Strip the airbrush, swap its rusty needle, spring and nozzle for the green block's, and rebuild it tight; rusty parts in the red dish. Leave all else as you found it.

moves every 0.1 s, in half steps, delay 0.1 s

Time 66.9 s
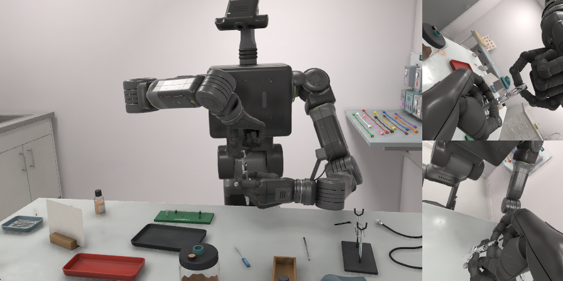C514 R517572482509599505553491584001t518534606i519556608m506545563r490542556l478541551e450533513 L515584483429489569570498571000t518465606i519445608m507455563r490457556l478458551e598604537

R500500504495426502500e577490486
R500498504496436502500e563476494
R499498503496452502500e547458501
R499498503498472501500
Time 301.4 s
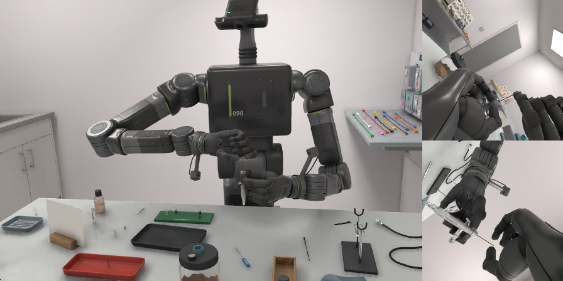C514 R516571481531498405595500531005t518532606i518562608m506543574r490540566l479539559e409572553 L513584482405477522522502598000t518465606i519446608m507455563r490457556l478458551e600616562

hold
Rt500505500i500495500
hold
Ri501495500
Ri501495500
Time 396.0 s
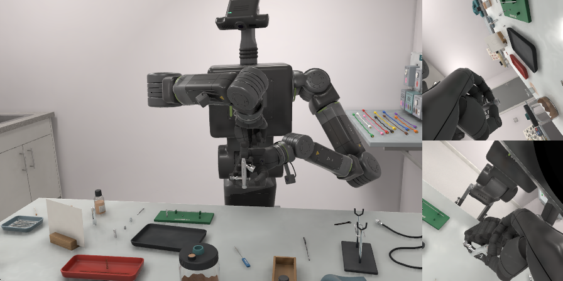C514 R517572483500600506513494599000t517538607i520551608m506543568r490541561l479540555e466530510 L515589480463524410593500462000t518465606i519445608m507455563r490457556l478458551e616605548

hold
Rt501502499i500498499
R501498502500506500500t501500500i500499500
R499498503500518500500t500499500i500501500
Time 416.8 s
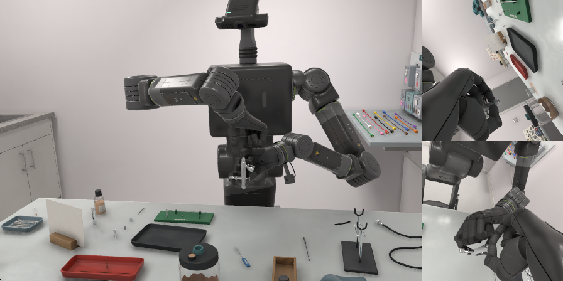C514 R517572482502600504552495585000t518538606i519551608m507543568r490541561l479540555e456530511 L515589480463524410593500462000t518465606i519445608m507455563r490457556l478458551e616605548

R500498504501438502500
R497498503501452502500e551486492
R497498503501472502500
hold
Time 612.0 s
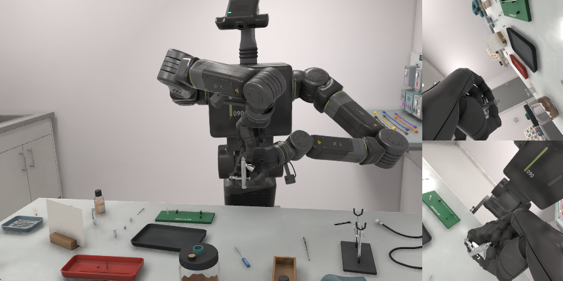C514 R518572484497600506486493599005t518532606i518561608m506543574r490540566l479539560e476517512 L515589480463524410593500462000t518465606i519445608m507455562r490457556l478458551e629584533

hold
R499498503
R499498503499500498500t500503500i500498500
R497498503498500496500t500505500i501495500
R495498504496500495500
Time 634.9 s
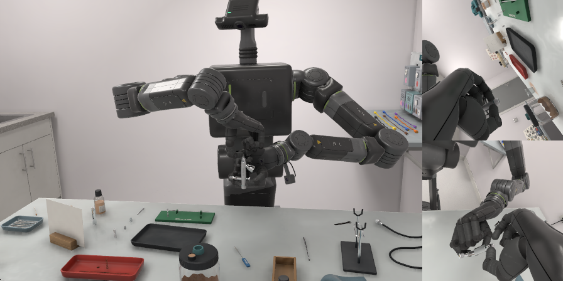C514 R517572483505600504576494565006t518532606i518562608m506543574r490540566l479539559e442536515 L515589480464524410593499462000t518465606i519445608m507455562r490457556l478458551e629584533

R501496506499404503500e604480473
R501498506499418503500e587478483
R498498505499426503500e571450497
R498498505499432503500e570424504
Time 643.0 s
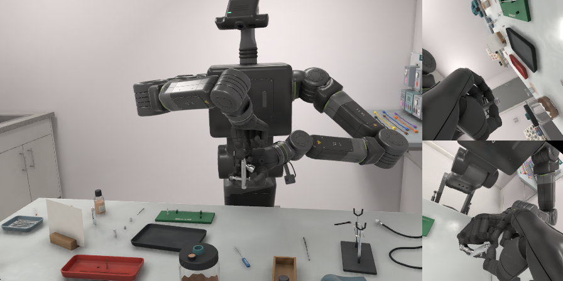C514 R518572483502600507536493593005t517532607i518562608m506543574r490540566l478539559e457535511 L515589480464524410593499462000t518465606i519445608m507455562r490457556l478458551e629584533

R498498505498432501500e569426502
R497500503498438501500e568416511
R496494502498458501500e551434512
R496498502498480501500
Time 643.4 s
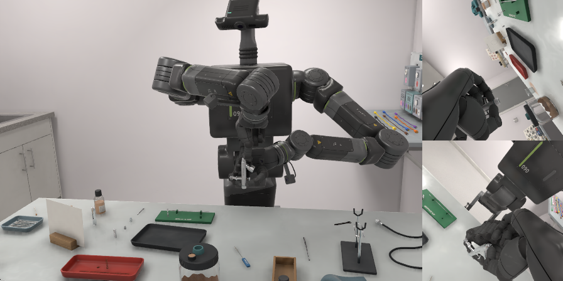C514 R518572483499600506490494599005t517532607i518562608m506543574r490540566l478539559e471521511 L515589480464524410593499462000t518465606i519445608m507455562r490457556l478458551e629584533

hold
R496498502500500500500
hold
hold
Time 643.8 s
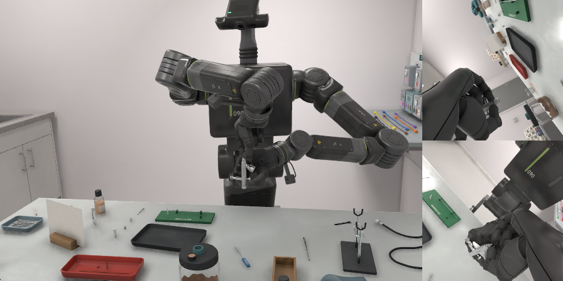C514 R517572483498600506486494599005t517532607i518562608m506543574r490540566l478539559e474518512 L515589480464524410593499462000t518465606i519445608m507455562r490457556l478458551e629584533

R500500504t500504500i500495500
R500500504t500505500i500494500
hold
Ri501494499
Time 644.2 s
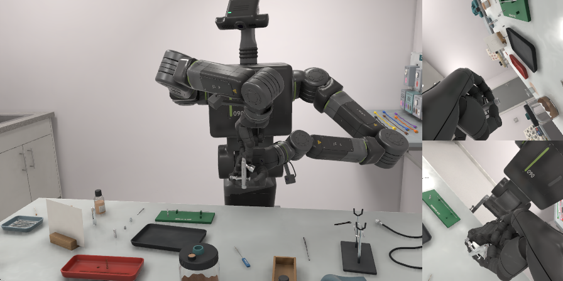C514 R518572484498600506486494599000t517536607i518558609m506543574r490540566l478539559e474518512 L515589480464524410593499462000t518465606i519445608m507455562r490457556l478458551e629584533

R499498503500502500500i501494499
R499498503498504501500i501494499
R499498503498506501500t500502500
R497498503500510500500t500504500
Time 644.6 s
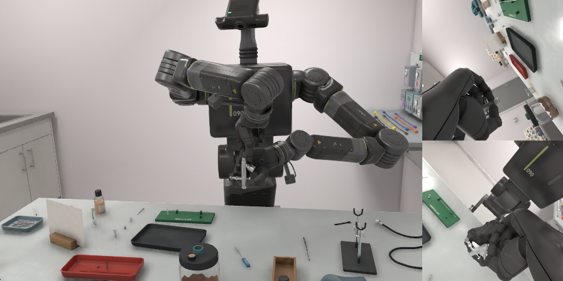C514 R518572483498600505488494599000t517538607i519552608m506543574r490540566l478539559e474518512 L515589480464524410593499462000t518465606i519445608m507455562r490457556l478458551e629584533

R498498501499522498500
R498500501499536498500t501501499i500498499
R498500501500552500500t501502497i501496497m500500498r500500497l501501498
R498500501500564500500m501500497e440512503
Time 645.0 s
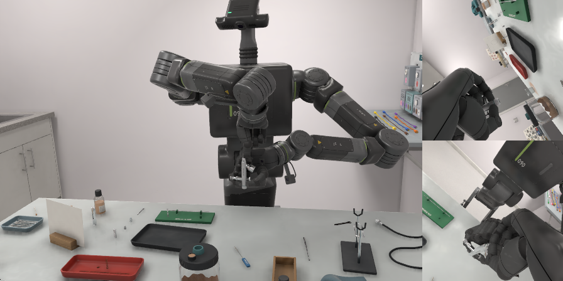C514 R518572483499600505507495600000t517539607i519552608m506543574r490540566l478539559e471518512 L515589480464524410593499462000t518465606i519445608m507455562r490457556l478458551e629584533

R498498501499570498500t501503498i501496498m501500497r500500497l501500497e424520506
R496498500499572498500m500500497r500500497l500500498e416526509
R496498500499572498500m500500497l500500498
R497498499500574500500m500500497r500501498l500501498e420524518
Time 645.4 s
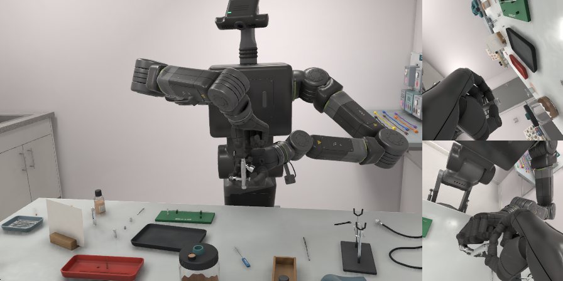C514 R518573483502600505555495584000t517538606i520551608m506543570r490540562l479540556e456521513 L515589480464524410593499462000t518465606i519445608m507455562r490457556l478458551e629584533

R498496501498574501500
R498498501497574499500m500501498r500501498l500501498
R498496501497572499500
R498498501499572498500e442476537
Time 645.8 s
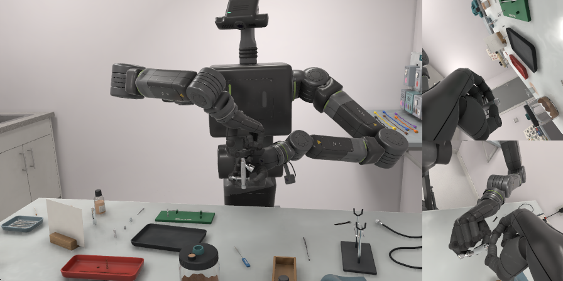C514 R518572482504600502589496545000t517538606i520551608m507544567r490541559l479541554e440524518 L515589480463524410593499462000t518465606i519445608m507455562r490457556l478458551e629584533

R498498501499574498500
R496498502499572498500e459456540
R498496501499574498500
R499498503499570498500
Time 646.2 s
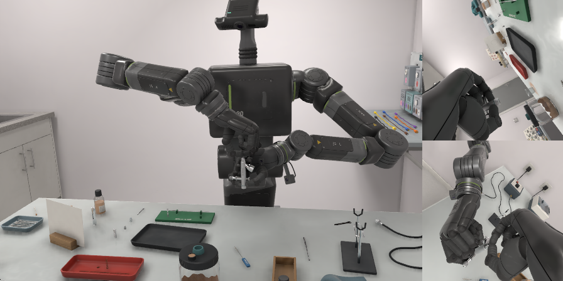C514 R517572482505600499600495494000t517538606i520551608m507544566r490541559l478541553e430517525 L515589480464524410593499462000t518465606i519445608m507455562r490457556l478458551e629584533

R499498503499560498500
R499498503500546500500e516432526
R501498502500528500500
hold
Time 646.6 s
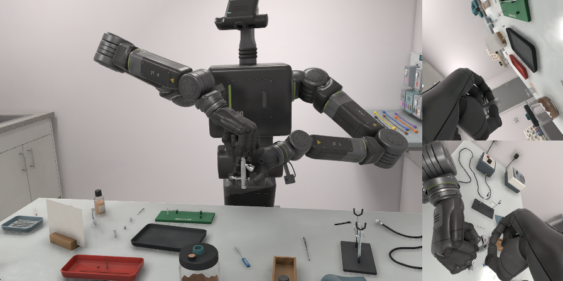C514 R516572482505600497590495457000t517538606i520551608m507544566r490541559l478541553e429504532 L515589481464524410593499462000t518465606i519445608m507455562r490457556l478458551e629584533

hold
hold
R499496503500498500500t501503499i500497499
R500496504498494501500t500501500i500499500
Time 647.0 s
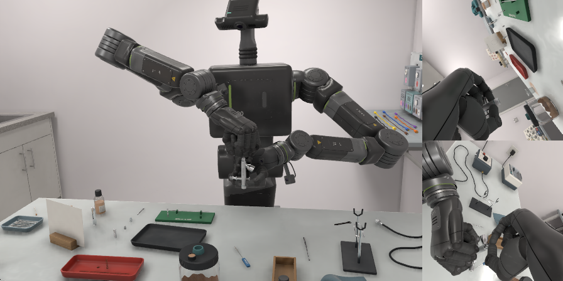C514 R517572482505600497589494455000t517538606i520551608m507544566r490541559l478541553e430501533 L515589480464524410593499462000t518465606i519445608m507455562r490457556l478458551e629584533

R502496504498482501500t500499500i500501500
R503498503500466500500t500498500i500502500
R501500502503444501500t500497500i500503500
R501500502501422502500t500497500i500503500e508578459
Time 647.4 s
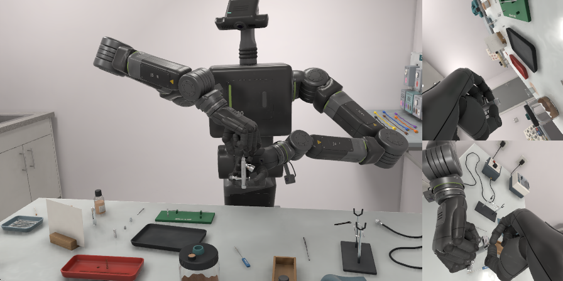C514 R517572482505600497596495471000t517537607i520552608m507544566r490541559l478541553e428507531 L515589481464524410593499462000t518465606i519445608m507455562r490457556l478458551e629584533

R503498503500408500500t500495500i499508500m500500502r500500502l500500502
R506498504500398500500t500495501i498508500m500499505l500500503e561556445
R504498505500394500500t500498500m500500506
R505498506501394502500m500500505r500500502e595526449
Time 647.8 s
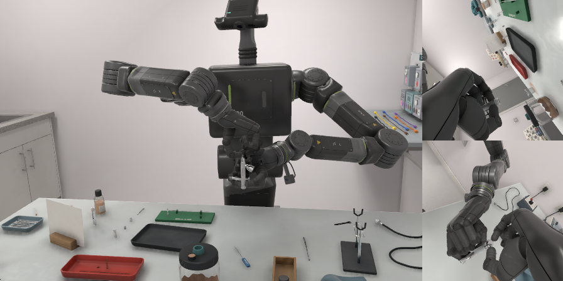C514 R517572482505600501593495536005t517532607i518560608m507543570r490541561l478541555e434522521 L515589480464524410593499462000t518465606i519445608m507455562r490457556l478458551e629584533

R503498507501394502500l500500502e607514455
R501498508501394502500m500500502r500500502e611506464
R499500507501396502500r499500502e607504474
R498498505499398503500l500499501
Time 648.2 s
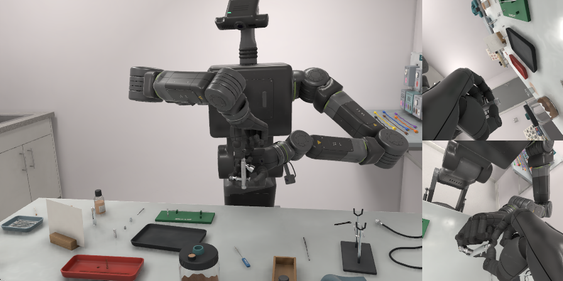C514 R518572483503600505543494590005t517532607i518562608m507544574r490541563l478541558e454526512 L515589480464524410593499462000t518465606i519445608m507455562r490457556l478458551e629584533

R498498505499414503500r500500502e586478492
R498498505498432505500e572448505
R496496502497462503500l501499501
Rr500499501
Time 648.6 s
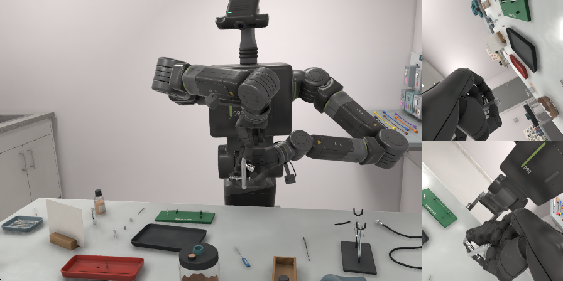C514 R518572484499600505489495599005t517532607i518562608m507544574r490541565l478540558e471521511 L515589480464524410593499462000t518465606i519445608m507455562r490457556l478458551e629584533

hold
Rr500499501
hold
hold
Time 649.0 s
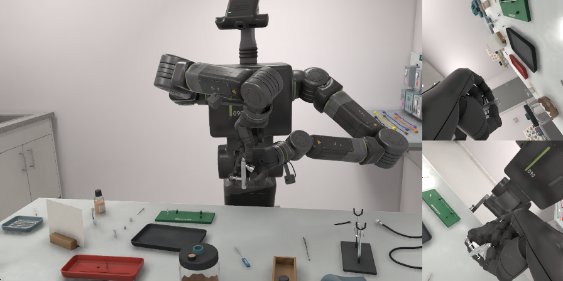C514 R517572483499600505486495599005t517532607i518562608m507544574r490540566l479539559e473520511 L515589480464524410593499462000t518465606i519445608m507455562r490457556l478458551e629584533

Rt500503500i500497500
R497498503t501505500i501495500
Ri501495500
Rt500503500i501494500
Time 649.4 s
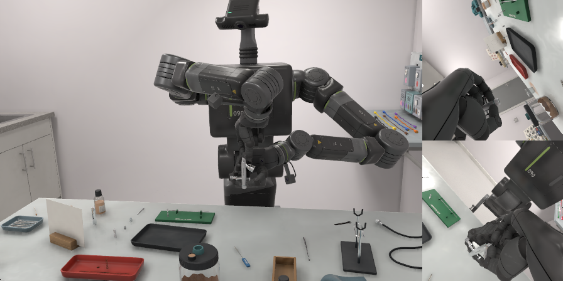C514 R517572484499600505486495599000t517535607i518558608m507544574r490540566l479539559e473520511 L515589480464524410593499462000t518465606i519445608m507455562r490457556l478458551e629584533

R497498503498502501500i501495500
R497498503498504501500i501495500
R499498503500506500500t500502500e499494503
R498498501502510499500t500504500
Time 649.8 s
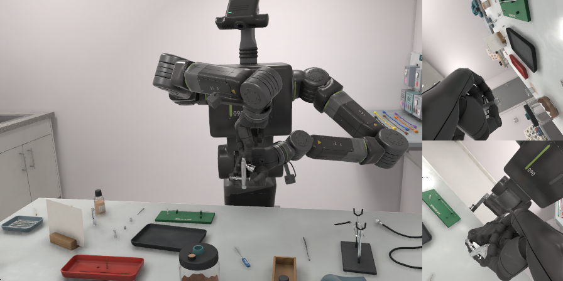C514 R517572484498600504488495599000t517538607i520552608m507544574r490540566l479539559e472520511 L515589480464524410593499462000t518465606i519445608m507455562r490457556l478458551e629584533

R498498501500522500500t500500499i499499499
R498498501499534498500t500502498i500496497m500500499r500500499
R498498501499544498500t501503497i501495497m500500497r500500497l500500498
R498498501499552498500t501504497i501495497
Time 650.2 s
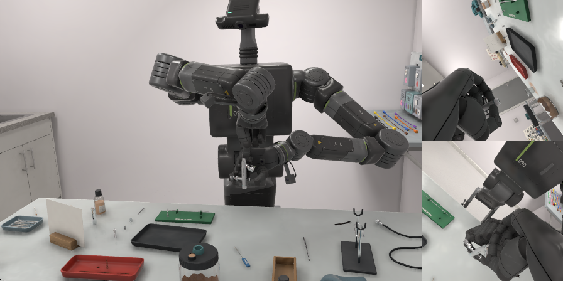C514 R518572483500600505507495600000t517538606i519551608m507544574r490540566l479539559e470519511 L515589480464524410593499462000t518465606i519445608m507455562r490457556l478458551e629584533

R498498501500556500500t501505497i501495497m500500497r500500497l501500497
R499498503499558498500t501506497i501494497m500500497r500500497
R499498503499558498500t501507497m500500497r500500497l501501498e436516509
R498498501499556498500m500500497r500500497l501501498e434530510
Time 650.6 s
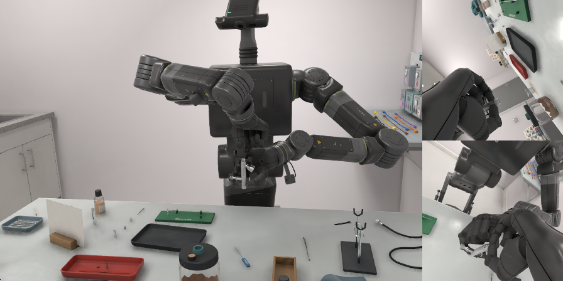C514 R518572483502600504545495589000t517538606i520550608m507544569r490540562l479539556e459520512 L515589480463524410593499462000t518465606i519445608m507455562r490457556l478458551e629584533

R498498501499556498500
R498496501499556498500m500500497r500500497l500500498
R498498501500548500500
R498498501500536500500m500500497r500501498l500500498
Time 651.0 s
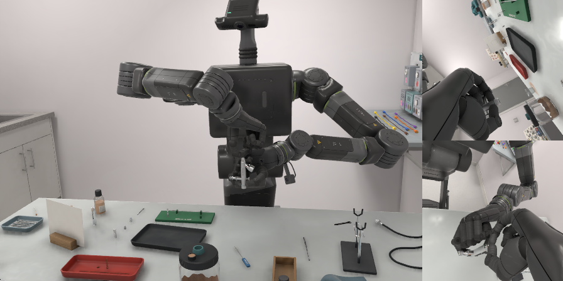C514 R517572483504600503577495564000t518538607i521550608m507544566r491540559l479540554e446523515 L515589480464524410593499462000t518465606i519445608m507455562r490457556l478458551e629584533

R499498503499520498500
hold
Rm500501498r499501499l500501499
hold
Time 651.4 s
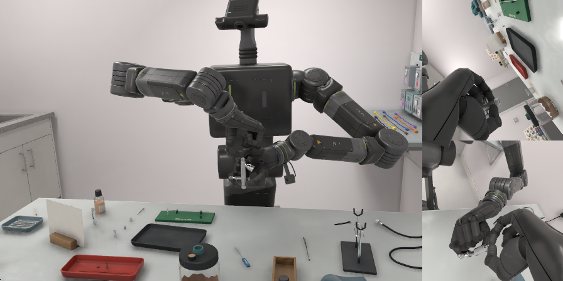C514 R517572483505600502584495554000t517538607i521551608m507544563r490541557l479541552e441523518 L515589480464524410593499462000t518465606i519445608m507455562r490457556l478458551e629584533

hold
R499498503500498500500t501503498i500497498m500500501
R499498503500494500500t501500500i500499500m500499501r501500500l500499500
R500498504500482500500t500499500i500501500
R500498504500466500500t500498500i500502500
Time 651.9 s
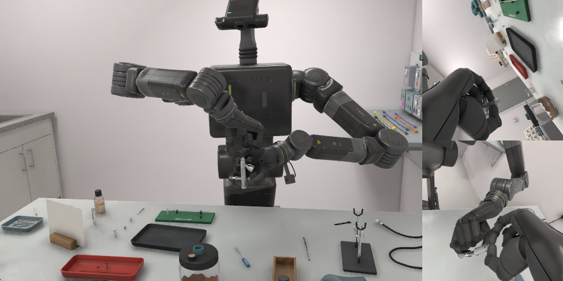C514 R517572483505600502582495557000t518538607i521551608m507544563r490541557l478540552e441523517 L515589480464524410593499462000t518465606i519445608m507455562r490457556l478458551e629584533

R502498504501442502500t500497500i500503500 Lt501484491i504517486r499500499
R502498504499424503500t500496500i500505500m500500501r500499501l501500501e578506474 Lt500486493i503515488
R502498504499424503500t500493500i499510500m500500505r499500503
R500498504501432502500t500496500m500500506r499499504l500499505
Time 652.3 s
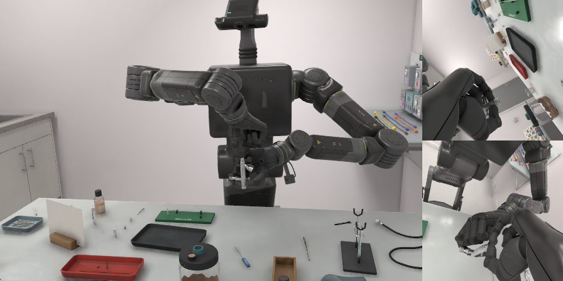C514 R517572483503600504551495586000t518534607i521555608m507544564r491541557l479540552e452525513 L515589480464524410593499462000t517465606i519445608m507455562r489457555l478458551e629584533

R501498506501438502500t500499500i498505500m500500506r499499507l500499504e563500489
R498498505500438500500i498501500m500500506
R498498505498438501500r500500504l500500502e557486494
R500500504501444502500i499500500e556466503
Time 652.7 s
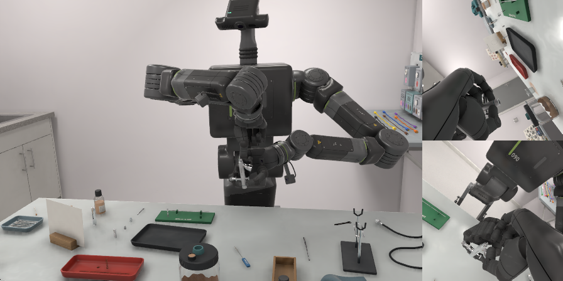C514 R517572484501600505507495600005t518532607i519562608m507544572r490540564l478539556e465525510 L515589480464524410593499462000t517465606i520445608m507455562r489457555l477458551e629584533

R499498503499466503500l501500502
Rm499500501r500500501l501500502e517480503
R496498502500498500500
Rm500500501
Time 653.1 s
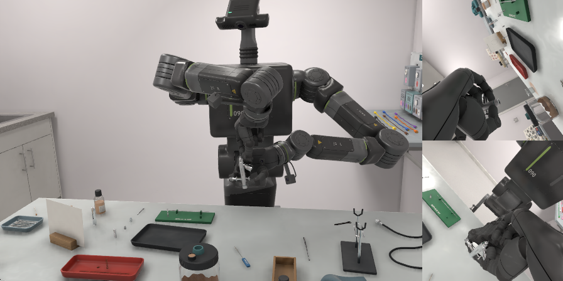C514 R517572484498600504486495599005t518532607i518562608m506544574r490540566l479539559e472520511 L515589481464524410593499462000t517465606i520445608m507455562r489457555l477458551e629584533

hold
R497498503500502500500
R493498503502506499500
R487498501502518499500
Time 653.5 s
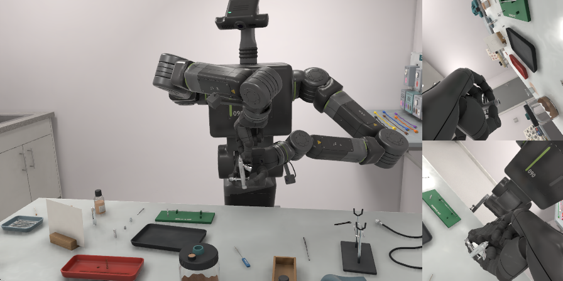C514 R517572484499600505487495599005t518532607i518562608m506544574r490540566l479539559e472520511 L515589480464524410593499462000t517465606i520445608m507455562r489457555l477458551e629584533

R487498499501534497500
R489498500499554498500 Lt503486493i503515489
R494500501500576500500
R496498502500594500500
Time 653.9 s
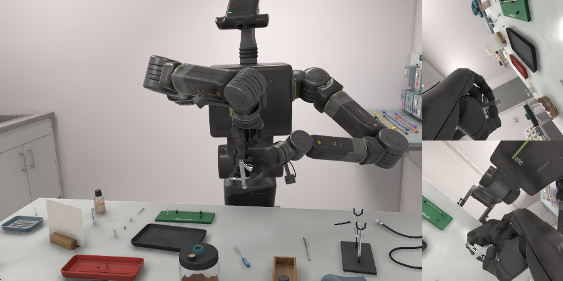C514 R515572483501600505517494598005t518532607i518562608m506544574r490540566l479539559e465520511 L515589480464524410593499462000t517465606i519445608m507455562r489457555l477458551e629584533

R498498501499602498500e392522522
R498496501499604498500e385530532
R497498499499604498500
R497496499499592498500
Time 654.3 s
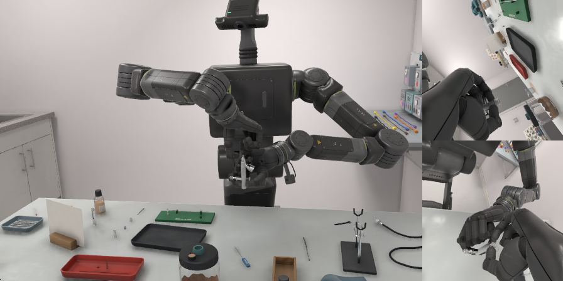C514 R515573483504600504577495563005t518532607i518562608m506544574r490540566l479539559e445524516 L515589480464524410593499462000t518465606i519445608m507455562r489457555l477458551e629584533

R500496500499574498500e436480539
R501498502499554498500
R501496502499536498500
R501498502500520500500
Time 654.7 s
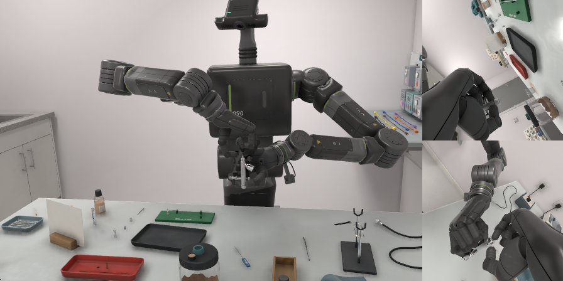C514 R515572483506600501598494519005t518532607i518562608m506544574r490540566l479539559e431521523 L515589481464524410593499462000t518465606i519445608m507455562r489457555l477458551e629584533

hold
hold
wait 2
R502498504
R503498503497500499500
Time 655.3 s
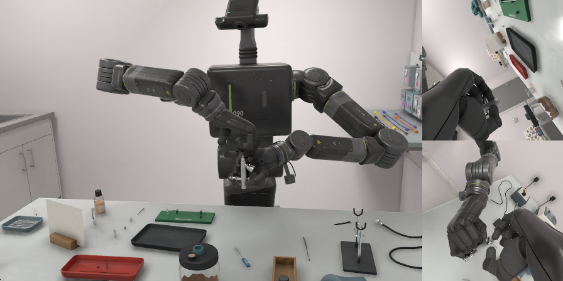C514 R515572482506600501599494514005t518532607i518562608m506544574r490540566l479539559e429520525 L515589480464524410593499462000t518465606i519445608m507455562r489457555l477458551e629584533

R507498501496500500500
R508498503494500501500
R508498503
R506498504496500500500
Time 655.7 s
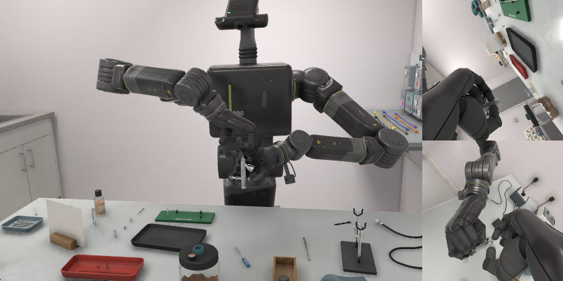C514 R516572482506600498599494514005t518532607i518562608m506544574r490540566l479539559e430520525 L515589480464524410593499462000t518465606i519445608m507455562r489457555l477458551e629584533

hold
hold
hold
Rt500505500i500495500
R502496504501500502500
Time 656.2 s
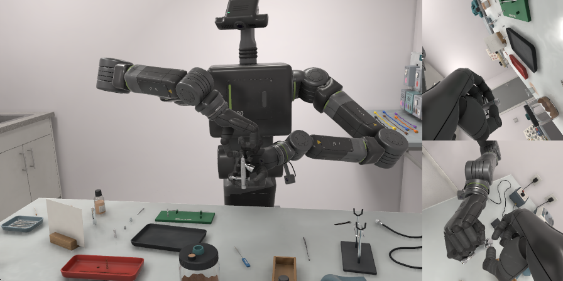C514 R517572482506600496599495514005t518532607i518562608m506544574r490540566l479539559e429520525 L515589480464524410593499462000t518465606i519445608m507455562r489457555l477458551e629584533

Ri501495500
Ri501495500
R501500502500502500500i501495500
R501498502500504500500t500501500i500495500
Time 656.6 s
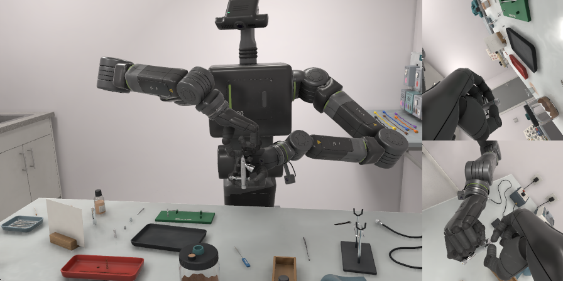C514 R517572483505600497599495514000t518537607i519556608m507544574r490540566l479539559e430519525 L515589480464524410593499462000t518465606i519445608m507455562r489457555l477458551e629584533

R499498503500506500500t500502500i500497499
R499498503499510498500t500504500
R499498503499522498500t500504500
R499498503499534498500t500501498i501497498m500500499e487472519
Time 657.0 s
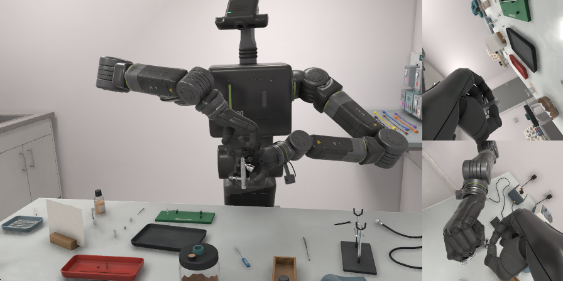C514 R517572482506600497599495509000t518538607i519552608m507544574r490540566l479539559e429519525 L515589480464524410593499462000t518465606i519445608m507455562r489457555l477458551e629584533

R499498503499542498500t500503497i501494497m500500497r500501498l500500499
R499498503499548498500t501505496i502492496r500500497l501500497
R499498503499552498500i501493496m500500497
R498498501499552498500t501506497m500500497r500500497l501501497
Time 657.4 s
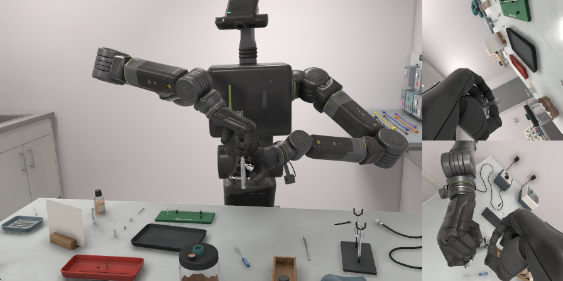C514 R516572482505600495598494481000t518538606i520551608m507544572r490541564l479539558e426512530 L515589481464524410593499462000t518465606i519445608m507455562r489457555l477458551e629584533

R501498502499552498500m500500497r500500497
R501498502499550498500m500500497l500500498e527436521
R500498504499544498500m500500497r500500497l500500498e522456514
R499498503501536497500e514476507
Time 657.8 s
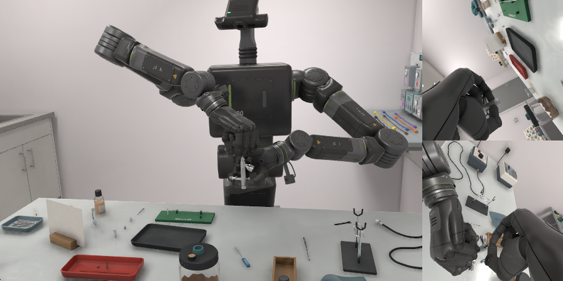C514 R516572482504600492584492447000t517538606i519551608m507544569r490540561l479540555e430498535 L515589480464524410593499462000t518465606i519445608m507455562r489457555l477458551e629584533

R498498501501522497500m500500497r500501497l500501498 Lt502484491i504516488
R500498500
Rm500500497r500501498l500501498
hold
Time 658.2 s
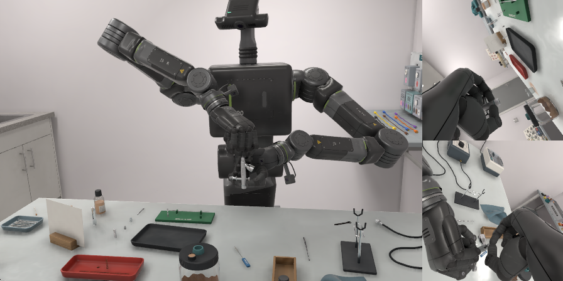C514 R516572482505600492574491433000t517538606i519551608m507544565r490541558l479540552e432495536 L515589480464524410593499462000t518465606i519445608m507455562r489457555l477458551e629584533

hold
Rt501504498i501497498
Rt500499500i500499500m500500501r500500501l500500501
Ri500501500
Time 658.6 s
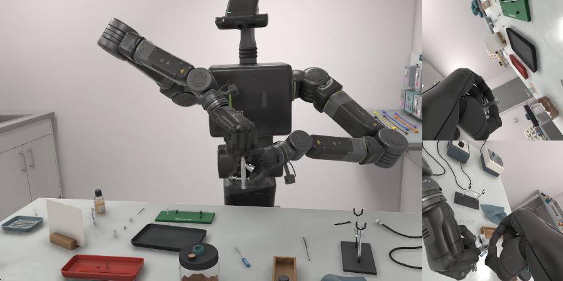C514 R516572482504600492574491433000t517538606i519551608m507544563r490541557l478541551e432495536 L515589480463524410593499462000t518465606i519445608m507455562r489457555l477458551e629584533

Rt500498500i499502500
Rt500497500i499503500
Rt500497500i499503500
Rt500492501i499510500m500499503r500500502l500500502
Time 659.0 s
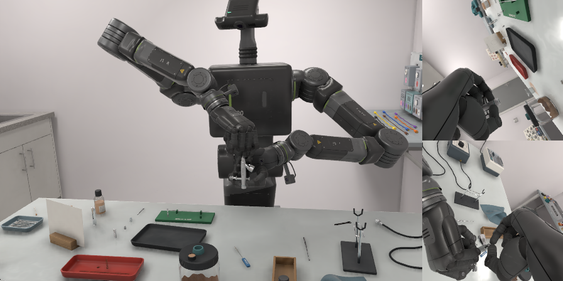C514 R516572482504600492574491433000t517536606i519553608m507544564r490541558l478541552e432495536 L515589480464524410593499462000t518465606i519445608m507455562r489457555l477458551e629584533

Rt500495501m500498504r500500504l500500503
Rt500498500m500500506r500499503l500500503
Rm499500506l501498505
Rm499501505r500500502l501498503
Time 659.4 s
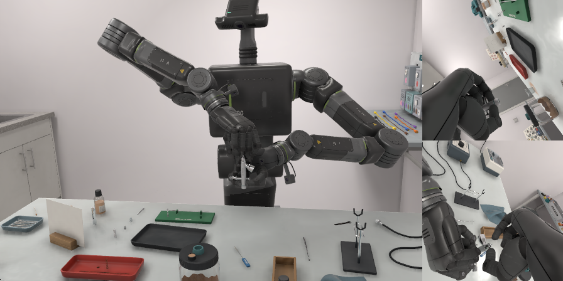C514 R516572482504600492574491433007t517530607i518562608m507542568r491541561l478541555e432495536 L515589480464524410593499462000t518465606i519445608m507455562r489457555l477458551e629584533

Rm500501504r500500502l501499503
Rm500501502l500500502
Rr499500502
hold
Rr500500502
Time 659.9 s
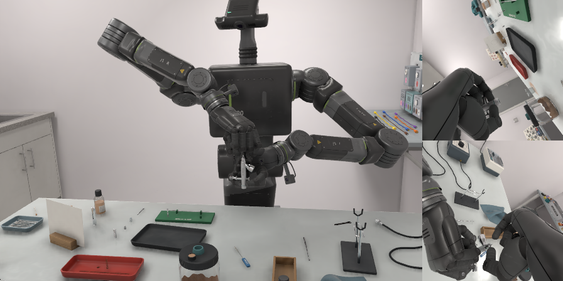C514 R516572482504600492574491433007t517531607i518563608m506544574r490540564l479539560e432495536 L515589480464524410593499462000t518465606i519445608m507455562r489457555l477458551e629584533

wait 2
R500492504t501498500i500502500e494506501
R496486506e486512504
R483482510500498500500t500498500e470520511
R465482515501496502500e457520521
